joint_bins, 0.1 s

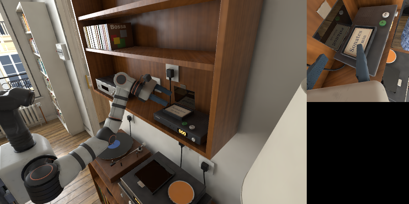R joints 85 -15 62 -60 -103 -143, 559 -250 587, 50 -73 -47, -85 -53 -9, 84. Torso joints 790. Camera 130 -689 892, 57 69 -44, 75 -66 -7

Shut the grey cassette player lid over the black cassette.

130 130 124 130 130 130 222 128
